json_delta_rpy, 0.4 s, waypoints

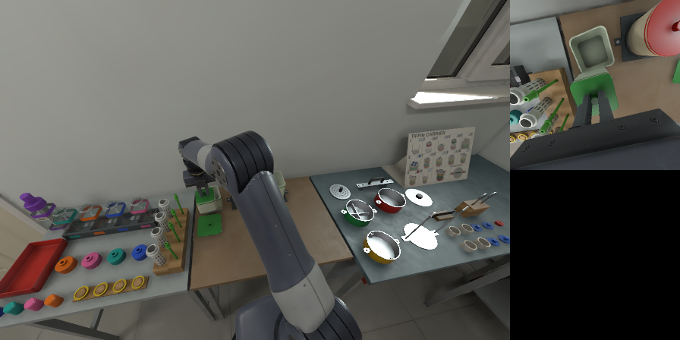R 556 266 186, 0 0 -100, 15 -99 0, 15. Base. Camera 24 141 769, 73 -12 -67, -16 -99 0

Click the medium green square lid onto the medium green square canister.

{"arm": {"position": {"x": 79.3, "y": -3.6, "z": -1.2}, "rotation": {"roll": 0.1, "pitch": -0.2, "yaw": 3.6}, "grip": 0.06}, "base": {"forward": 0.0, "left": -0.2, "turn_left": 0.0}}
